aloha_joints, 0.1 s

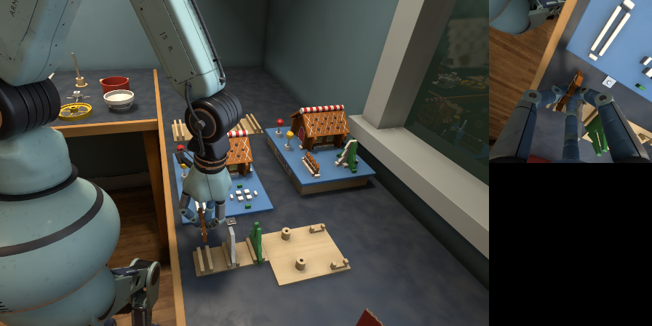R joints 95 27 126 15 34 -41, -69 -370 63, -1 9 -100, 37 -92 -9, 4, tips 0 -13 146, 5 6 145, -7 5 144. Torso joints 240. Base. Camera -493 -479 532, 81 6 -58, 11 -99 5
[1.665, 0.472, 2.199, 0.258, 0.592, -0.709, 0.03, 0.000, -0.013, 0.146, 0.005, 0.006, 0.145, -0.007, 0.005, 0.144, 0.240, 0.000, 0.000, 0.000]

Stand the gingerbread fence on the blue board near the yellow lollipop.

[1.573, 0.434, 2.237, 0.383, 0.622, -0.726, 0.00, 0.000, -0.001, 0.140, -0.007, -0.005, 0.136, 0.004, -0.002, 0.137, 0.240, 0.000, 0.000, 0.000]
